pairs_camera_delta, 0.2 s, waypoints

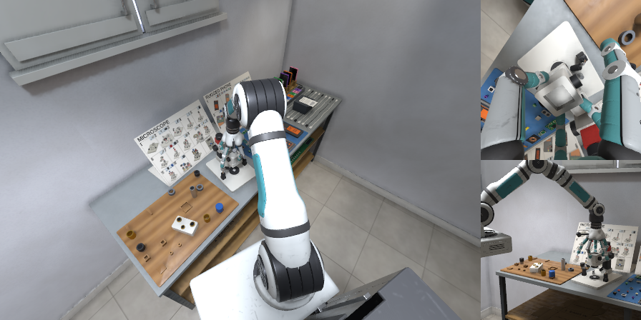R -36 -33 1019, -1 67 74, -65 -57 50, 69, tips 0 -44 146, 93 -30 143, 24 34 146, -25 34 146, -101 -33 139. Base. Camera 904, 0 -66 -75

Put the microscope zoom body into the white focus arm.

position x=-1 y=+0 z=+0 grip=+13 thumb thumb_x=+0 thumb_y=-5 thumb_z=+0 index index_x=+14 index_y=-5 index_z=-10 middle middle_x=+5 middle_y=+6 middle_z=+0 ring ring_x=-4 ring_y=+6 ring_z=+0 little little_x=-6 little_y=-2 little_z=-5 | base forward=+0 left=+0 turn_left=+0.0
